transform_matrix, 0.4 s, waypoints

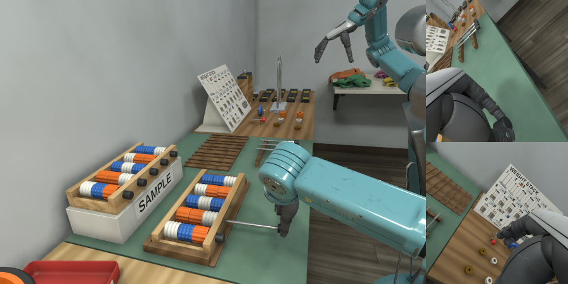R 440 -281 317, 0 0 -100, 100 0 0, 96, tips 15 -12 123, 21 106 124, 4 106 125. L 443 390 44, 5 0 -100, -30 95 -1, 6, tips 16 -31 124, 16 -60 125, 7 -45 62. Base. Camera 323 878 447, 46 -80 -37, -88 -47 -7
right matrix: 0.000 1.000 0.001 0.440 1.000 0.000 0.000 -0.281 0.000 0.001 -1.000 0.317; gripper: 0.096; thumb: 0.015 -0.012 0.123; index: 0.021 0.106 0.124; middle: 0.004 0.106 0.125
left matrix: -0.953 -0.301 0.047 0.443 -0.301 0.954 0.004 0.390 -0.046 -0.010 -0.999 0.044; gripper: 0.006; thumb: 0.016 -0.031 0.124; index: 0.016 -0.060 0.125; middle: 0.007 -0.045 0.062
base: 0.000 0.000 0.000

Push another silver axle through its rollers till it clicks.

right matrix: 0.001 1.000 0.001 0.440 1.000 -0.001 0.000 -0.282 0.000 0.001 -1.000 0.317
left matrix: -0.937 -0.306 0.170 0.519 -0.305 0.952 0.028 0.401 -0.170 -0.026 -0.985 0.038; gripper: 0.000; thumb: 0.017 -0.049 0.118; index: 0.019 -0.042 0.118; middle: 0.007 -0.045 0.063
